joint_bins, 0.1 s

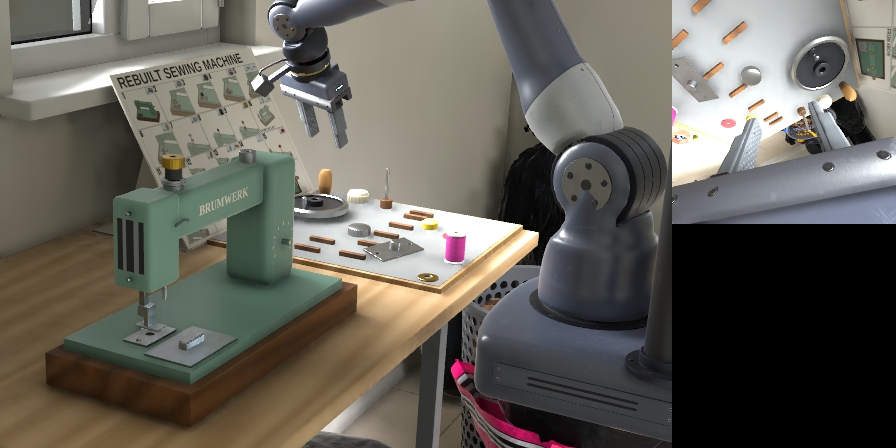R joints 13 42 68 -28 68 -76, 567 -215 180, -3 -44 -90, 96 -27 10, 54. Torso joints 513. Base. Camera -222 1313 558, 43 -85 -29, -89 -46 4

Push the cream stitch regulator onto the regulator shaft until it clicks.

135 133 130 124 112 109 124 128 128 128 128
